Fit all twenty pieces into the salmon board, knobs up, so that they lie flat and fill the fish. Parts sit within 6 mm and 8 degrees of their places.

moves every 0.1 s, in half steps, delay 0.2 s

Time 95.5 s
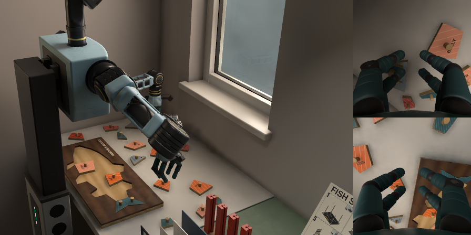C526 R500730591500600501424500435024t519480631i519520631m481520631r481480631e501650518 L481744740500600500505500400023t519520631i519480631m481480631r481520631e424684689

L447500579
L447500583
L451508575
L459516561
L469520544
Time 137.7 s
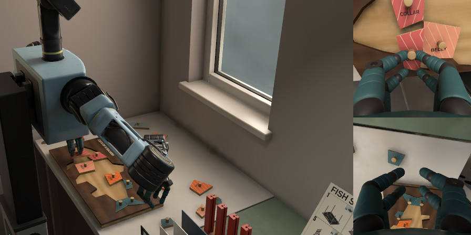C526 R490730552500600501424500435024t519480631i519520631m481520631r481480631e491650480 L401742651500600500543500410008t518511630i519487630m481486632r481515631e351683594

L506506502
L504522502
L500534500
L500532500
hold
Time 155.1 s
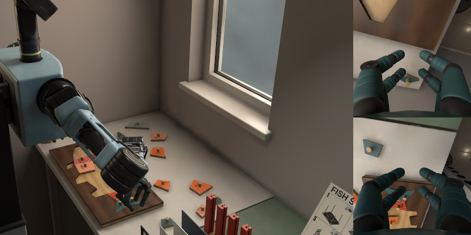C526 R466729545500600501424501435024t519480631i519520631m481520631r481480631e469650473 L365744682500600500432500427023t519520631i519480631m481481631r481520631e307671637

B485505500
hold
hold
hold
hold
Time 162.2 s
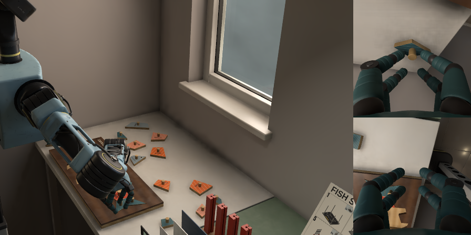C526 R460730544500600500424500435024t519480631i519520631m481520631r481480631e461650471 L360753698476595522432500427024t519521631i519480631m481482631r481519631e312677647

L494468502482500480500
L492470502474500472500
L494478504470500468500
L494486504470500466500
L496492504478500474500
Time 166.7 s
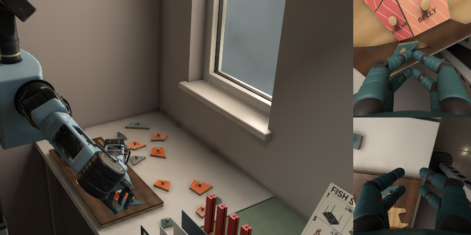C526 R460730544500600500424500435024t519480631i519520631m481520631r481480631e461650471 L391743644500600500502500400000t519508631i519494631m481493632r481507632e319690619

Lt500495498i500509497m500510496r500490496
Lt500497498i500508497m500508497r500492497
L498498500i500506498m500507497r500493497
L498492500t500502499i500499498m500500498r500500498
L498486500t500509500i500490500m500491499r500509499
L498480500t500512500i500486500m500486499r500514499
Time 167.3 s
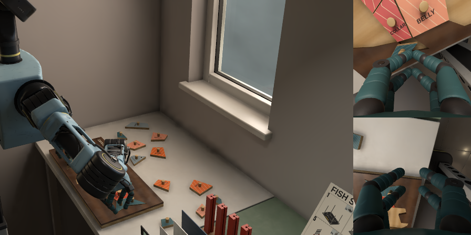C526 R460730544500600500424500435024t519480631i519520631m481520631r481480631e461650471 L391743644500600500503500400000t519508631i519495631m481494632r481506632e319690619

L498480500i500487500
Li500492500m500492500r500507500
Lm500497500r500503500
hold
hold
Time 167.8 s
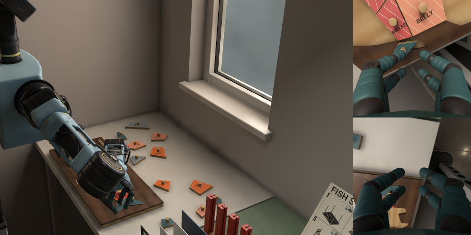C526 R460730544500600500424500435024t519480631i519520631m481520631r481480631e461650471 L391740644500600500502500400023t519520631i519481631m481480631r481519631e319690619

L492508512
L488516522
L484516528
L484510528
hold
hold
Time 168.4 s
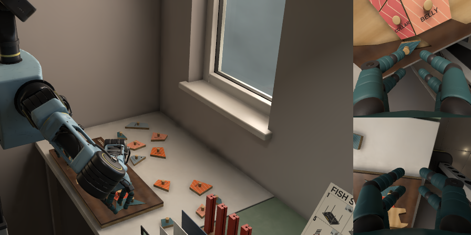C526 R460730544500600500424500435024t519480631i519520631m481520631r481480631e461650471 L390741647500600500502500400023t519520631i519481631m481480631r481520631e318690620

hold
hold
L498516500
L498532500
L496540500
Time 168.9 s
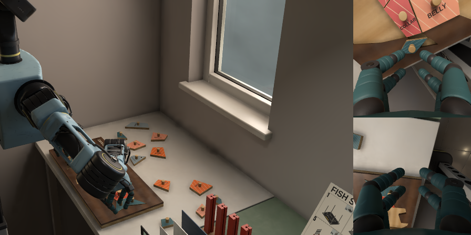C526 R460730544500600500424500435024t519480631i519520631m481520631r481480631e461650471 L389742649500600500502500400023t519520631i519481631m481480631r481520631e318690620

L496538500t500495500i500505500m500505500r500495500
hold
L498514500i500505500
Lt500495500i500505500m500505500r500495500
Li500505500m500505500r500495500
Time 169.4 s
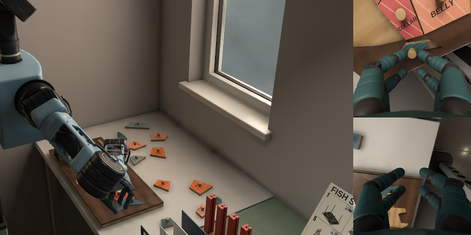C526 R460730544500600500424500435024t519480631i519520631m481520631r481480631e461650471 L389748649500600500502500400014t519515631i519485631m481485631r481516631e318690619

Lt500495500i500505500r500495500
Lt500501500i500500499m500505500r500495500
Lt500501500m500505500r500495500
Li500500499m500505500r500495500
Lm500505500r500495500
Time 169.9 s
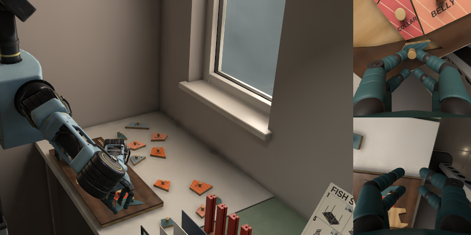C526 R460730544500600500424500435024t519480631i519520631m481520631r481480631e461650471 L389749649500600500502500400011t519514631i519486631m481491631r481509631e318690619

Lt500496499i500504499m500503499r500497499
Lt500493497i500509497m500508496r500492496
Lt500490496i500514495m500512493r500488493
Lt500493497i500512496m500510495r500490495
L498494500
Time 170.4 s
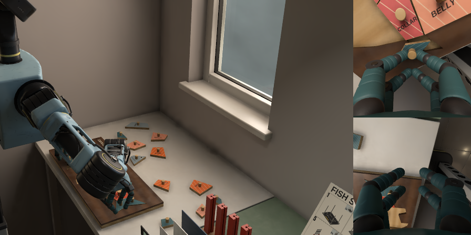C526 R460730544500600500424500435024t519480631i519520631m481520631r481480631e461650471 L389749649500600500502500400007t519512630i519488631m481494631r481506631e318690619

L498472500
L498452500500504500500t500493497i500512495m500510495r500490495
L500454498500514500500
L502470498500530500500t500492497i500513494m500511494r500489494
L506486494500550500500
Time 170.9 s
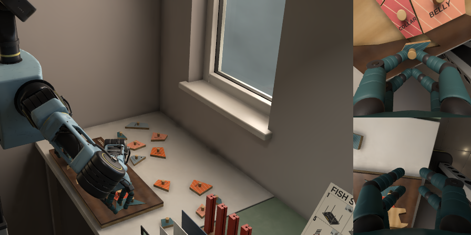C526 R460730544500600500424500435024t519480631i519520631m481520631r481480631e461650471 L389743649500600500500500400007t519511630i519488631m481494630r481506630e318690620

L510494492500568500500
L512498490500578500500m500511495
L514500490498580500500
L512502492498570500500
L510506492498554500500
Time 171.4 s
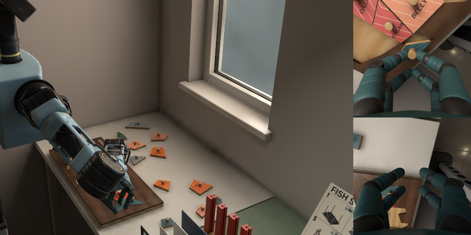C526 R460730544500600500424500435024t519480631i519520631m481520631r481480631e461650471 L391742647500600501459501409007t519512630i519489631m481494630r481505630e316688629

L506522496500536500500
L502534498500522500500
L500532498
hold
L498508498
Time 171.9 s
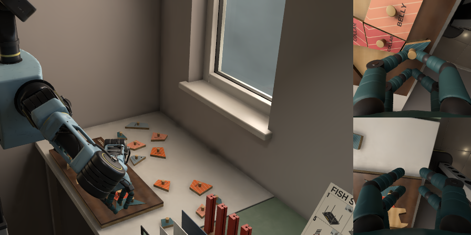C526 R460730544500600500424500435024t519480631i519520631m481520631r481480631e461650471 L392746647499600500437500423007t519512630i519489631m481494630r481505630e317687634

hold
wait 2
L498500502
L496500504
L496504506
L496510504500502498500
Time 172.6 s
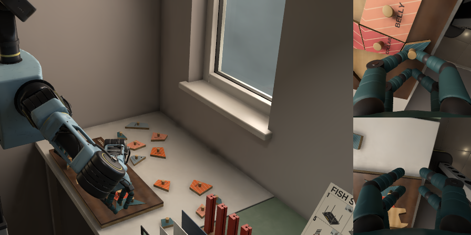C526 R460730544500600500424500435024t519480631i519520631m481520631r481480631e461650471 L392747646500600500436500423007t519512630i519489631m481494630r481505630e317687634

L498516502
L498522500
L498520498500500500500
L498516498
hold
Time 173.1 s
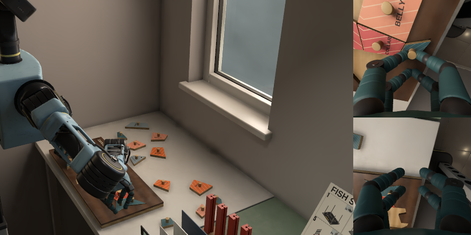C526 R460730544500600500424500435024t519480631i519520631m481520631r481480631e461650471 L392750647500600500436500423007t519512630i519489631m481494630r481505630e317687634

hold
hold
R508518504500510500500 Lt500494498i500510496m500508496r500492496
R522536508500522500500 Lt500498500i500503499m500503499r500497499
R542552513500538500500 Lt500501500i500499500m500499500r500501500
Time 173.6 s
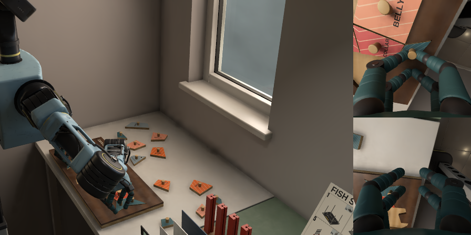C526 R460730544500600500424500435024t519480631i519520631m481520631r481480631e461651471 L392751647500600500436500423007t519512630i519489630m481494630r481505630e317687634

R558558517500552500500 Lt500503500i500497500m500497500r500503500
R572560519500566500500 Lt500505500i500495500m500495500r500505500
R582558521500576498500 L498496502t500509500i500492500m500489500r500511500
R588542523500582498500 L496468504t500510500i500491500
R590522521500582498500 L486440514t500506500i500495500m500492500r500508500
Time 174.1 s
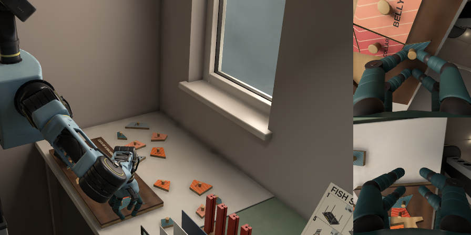C526 R469740547499600500408499461024t519480631i519520631m481520631r481480631e461659476 L392751647500600500436500423014t519515631i519485631m481490630r481509630e317687634

R586506519500578498500 L461438550t500499500i500499500
R580500517500572498500 L435456583
R566498513500560498500 L439478579i500502500
R552498511500550498500 L459490551
R536498508500534498500
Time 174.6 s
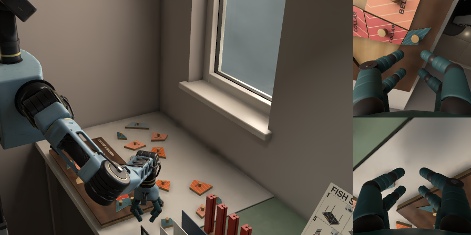C526 R487744551499600500401499513024t519480631i519520631m481520631r481480631e463664483 L386743655500600500436500423025t519520631i519479631m481481631r481519631e311682637

R526498504500524498500
hold
hold
hold
hold
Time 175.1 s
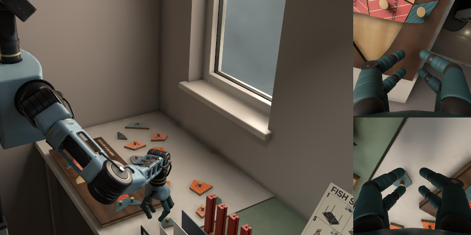C526 R493744552500600500406500533024t519480631i519520631m481520631r481480631e464666486 L383742659500600500436500423023t519520631i519481631m481481631r481519631e309680638

hold
hold
R500500498
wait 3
B501501500
B509505500
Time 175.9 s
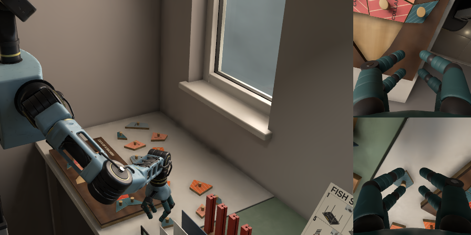C526 R493744552500600500406500533024t519480631i519520631m481520631r481480631e464666486 L383742659500600500436500423023t519520631i519481631m481481631r481519631e310680638

B521512500
B533518500
B536521500
B530517500
B516509500
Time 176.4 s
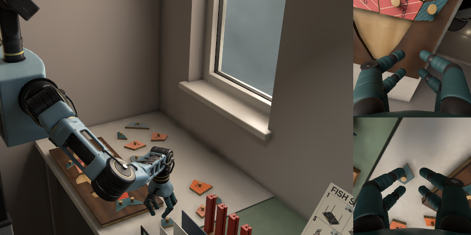C526 R498744561500600500406500533024t519480631i519520631m481520631r481480631e469666497 L387742668500600500436501423023t519520631i519481631m481481631r481519631e316680649

hold
hold
hold
hold
hold
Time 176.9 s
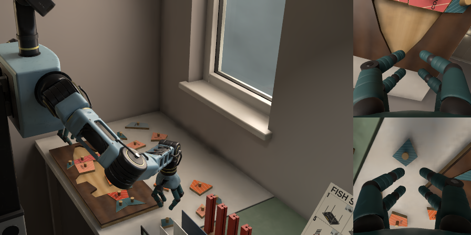C526 R501744566501600500406500533024t519480631i519520631m481520631r481480631e471665501 L390741674500600500436501423023t519520631i519481631m481481631r481519631e317680653

hold
hold
hold
hold
hold
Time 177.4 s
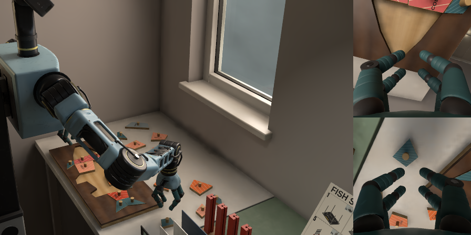C526 R502744568500600500406500533024t519480631i519520631m481520631r481480631e472666501 L391742675500600500436500423023t519520631i519481631m481481631r481519631e317680653

hold
hold
hold
R502506488
R508516476
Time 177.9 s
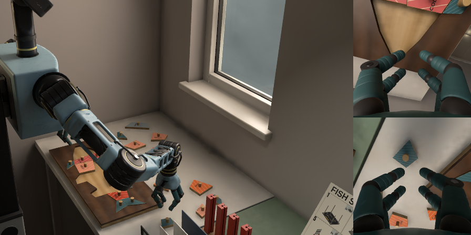C526 R502744568500600500406500533024t519480631i519520631m481520631r481480631e472666501 L391742675500600500436500423023t519520631i519481631m481481631r481519631e318680653

R512520472
R512518474
R508512482
hold
hold
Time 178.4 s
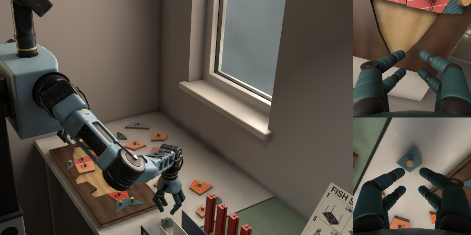C526 R503747564500600500406500533024t519480631i519520631m481520631r481480631e471665500 L391742675500600500436500423023t519520631i519481631m481481631r481519631e318680653

hold
hold
R496516500
R496532500
R494540500
R496536498t500504500i500495500m500495500r500505500
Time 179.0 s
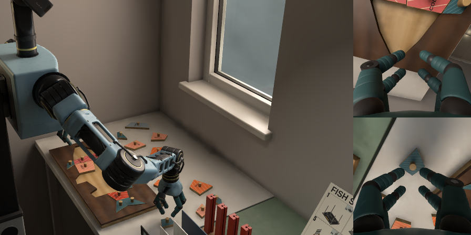C526 R504749563500600500406500533024t519480631i519520631m481520631r481480631e471666500 L391742675500600500436500423023t519520631i519481631m481481631r481519631e318680653

R498524498
Rt500504500i500495500m500495500r500505500
R498504498t500504500i500495500m500495500r500505500
Rt500504500i500495500m500495500r500505500
Rt500504500i500495500m500495500r500505500
